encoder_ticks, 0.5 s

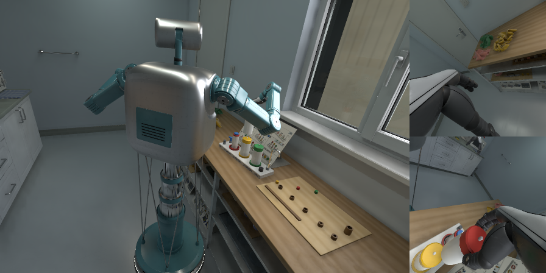R joints 40 41 -11 94 79 -100 -47, 462 -301 295, -1 -2 -100, 31 95 -2, 53, tips 14 13 124, 24 81 125, 7 81 126. L joints -22 47 46 125 62 -83 1, 329 482 281, 0 0 -100, -100 0 0, 96, tips 15 12 123, 21 -106 124, 4 -106 125. Torso joints 428. Base. Camera -847 -486 741, 85 31 -43, 38 -92 8
2504,2514,1923,3113,2942,909,1508,53,14,13,124,24,81,125,7,81,126,1799,2586,2570,3465,2750,1101,2058,96,15,12,123,21,-106,124,4,-106,125,428,0,0,2048

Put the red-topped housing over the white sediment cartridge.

2636,2440,1740,2984,2998,898,1340,38,17,35,120,23,71,124,7,69,123,1799,2585,2571,3466,2750,1101,2058,96,15,12,123,21,-106,124,4,-106,125,428,0,0,2048
